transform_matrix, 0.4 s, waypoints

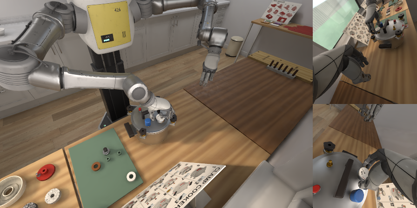R 623 -47 166, 0 -1 -100, 40 92 -1, 50, tips 13 18 134, 25 84 135, 7 84 135, -11 43 71. L 603 271 231, 0 0 -100, -57 82 0, 32, tips 15 -27 135, 26 -74 136, 7 -75 136, -11 -43 71. Base. Camera 956 -342 703, -55 44 -71, 61 79 2
right matrix: -0.915 0.403 -0.003 0.623 0.403 0.915 -0.013 -0.047 -0.003 -0.013 -1.000 0.166; gripper: 0.050; thumb: 0.013 0.018 0.134; index: 0.025 0.084 0.135; middle: 0.007 0.084 0.135; ring: -0.011 0.043 0.071
left matrix: -0.819 -0.574 -0.001 0.603 -0.574 0.819 -0.003 0.271 0.002 -0.002 -1.000 0.231; gripper: 0.032; thumb: 0.015 -0.027 0.135; index: 0.026 -0.074 0.136; middle: 0.007 -0.075 0.136; ring: -0.011 -0.043 0.071
base: 0.000 0.000 0.000

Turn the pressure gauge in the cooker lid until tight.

right matrix: -0.979 -0.204 0.000 0.625 -0.204 0.979 -0.009 -0.048 0.002 -0.009 -1.000 0.168; index: 0.025 0.085 0.135
left matrix: -0.819 -0.574 -0.001 0.603 -0.574 0.819 -0.003 0.271 0.002 -0.003 -1.000 0.232; thumb: 0.014 -0.027 0.134; middle: 0.007 -0.075 0.135
